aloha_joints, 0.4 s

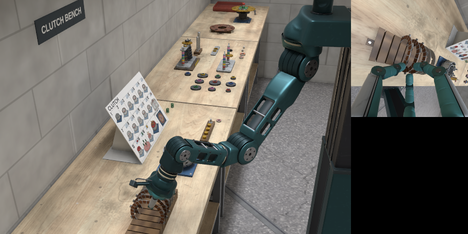R joints -40 37 80 -5 -89 134, 535 272 1006, 29 -45 -84, -28 -89 37, 22, tips 0 -19 153, 16 9 153, -17 10 153. Torso joints 760. Base. Camera 304 1362 1905, 13 -87 -47, -99 -13 -2
[-0.706, 0.641, 1.391, -0.089, -1.559, 2.333, 0.15, 0.000, -0.019, 0.153, 0.016, 0.009, 0.153, -0.017, 0.010, 0.153, 0.760, 0.000, 0.000, 0.000]

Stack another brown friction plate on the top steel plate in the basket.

[-0.691, 0.641, 1.283, -0.083, -1.451, 2.329, 0.15, 0.000, -0.020, 0.153, 0.016, 0.010, 0.153, -0.017, 0.009, 0.153, 0.760, 0.000, 0.000, 0.000]
